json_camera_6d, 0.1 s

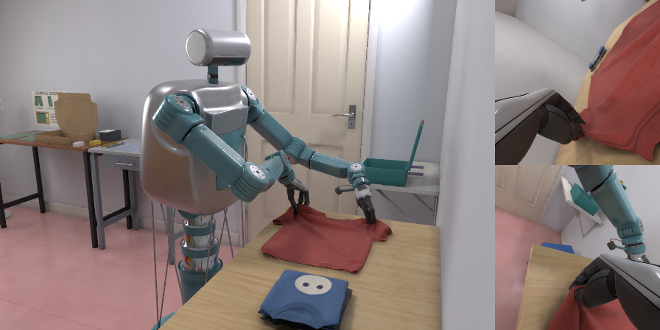R 185 169 1611, -3 98 21, 89 -7 45, 0, tips 9 48 121, 20 54 125, 3 58 126. L 433 197 1504, 21 94 -26, 16 23 96, 0, tips 8 -48 121, 19 -52 124, 4 -59 126. Base. Camera 580, 0 -97 -24
{"right": {"position": [0.185, 0.169, 1.611], "rotation": [-0.452, -0.205, 0.868, 0.892, -0.068, 0.448], "gripper": 0.000, "thumb": [0.009, 0.048, 0.121], "index": [0.020, 0.054, 0.125], "middle": [0.003, 0.058, 0.126]}, "left": {"position": [0.433, 0.197, 1.504], "rotation": [-0.964, 0.244, 0.101, 0.159, 0.228, 0.961], "gripper": 0.000, "thumb": [0.008, -0.048, 0.121], "index": [0.019, -0.052, 0.124], "middle": [0.004, -0.059, 0.126]}, "base": [0.000, 0.000, 0.000]}

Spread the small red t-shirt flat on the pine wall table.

{"right": {"position": [0.187, 0.173, 1.616], "rotation": [-0.485, -0.203, 0.850, 0.874, -0.090, 0.477], "gripper": 0.000, "thumb": [0.018, 0.069, 0.111], "index": [0.020, 0.036, 0.117], "middle": [0.004, 0.047, 0.121]}, "left": {"position": [0.435, 0.200, 1.509], "rotation": [-0.972, 0.213, 0.104, 0.147, 0.198, 0.969], "gripper": 0.000, "thumb": [0.019, -0.068, 0.111], "index": [0.020, -0.038, 0.117], "middle": [0.005, -0.049, 0.121]}, "base": [0.000, 0.000, 0.000]}
